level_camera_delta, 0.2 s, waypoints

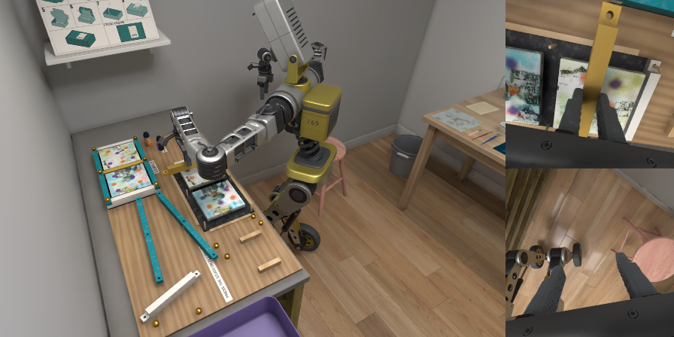R 55 810 1610, 0 100 0, 30 0 95, 66. L -266 810 1035, -1 100 1, -44 -2 90, 19. Base. Camera 944, -1 63 77, 100 1 0

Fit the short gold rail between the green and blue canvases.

R500500500 L520507463499497499481
